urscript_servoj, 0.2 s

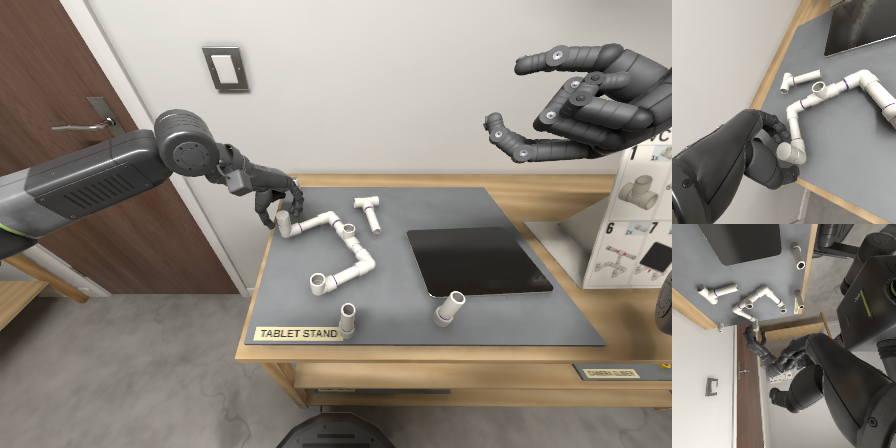R joints 83 48 -10 111 117 -96 -144, 421 -182 341, 60 80 2, -43 35 -83, 40, tips 15 20 124, 24 74 125, 7 75 125, -10 40 66, -21 40 59. L joints 104 47 -82 106 88 -63 14, 526 116 76, -1 -2 -100, -68 73 -1, 44, tips 15 -17 124, 24 -76 125, 6 -76 125, -10 -39 64, -22 -40 58. Torso joints 177. Base. Head 0 35. Camera 168 0 410, 71 0 -71, 0 -100 0
servoj([1.4551, 0.8360, -0.1679, 1.9351, 2.0501, -1.6717, -2.5072]) # right
rq_move(150) # right
set_thumb([0.015, 0.020, 0.124]) # right
set_index([0.024, 0.074, 0.125]) # right
set_middle([0.007, 0.075, 0.125]) # right
set_ring([-0.010, 0.040, 0.066]) # right
set_little([-0.021, 0.040, 0.059]) # right
servoj([1.8194, 0.8281, -1.4345, 1.8465, 1.5434, -1.1001, 0.2374]) # left
rq_move(138) # left
set_thumb([0.015, -0.017, 0.124]) # left
set_index([0.024, -0.076, 0.125]) # left
set_middle([0.006, -0.076, 0.125]) # left
set_ring([-0.010, -0.039, 0.064]) # left
set_little([-0.022, -0.040, 0.058]) # left
set_torso([0.177])
set_base([0.000, 0.000, 0.0000])
set_head([0.0005, 0.6095])

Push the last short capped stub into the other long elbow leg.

set_thumb([0.015, 0.019, 0.124]) # right
servoj([1.8351, 0.8244, -1.4233, 1.8386, 1.5608, -1.1189, 0.2339]) # left
set_thumb([0.016, -0.017, 0.124]) # left
set_ring([-0.010, -0.040, 0.065]) # left
set_little([-0.021, -0.040, 0.059]) # left
set_base([0.000, 0.000, 0.0002])
set_head([-0.0023, 0.6113])
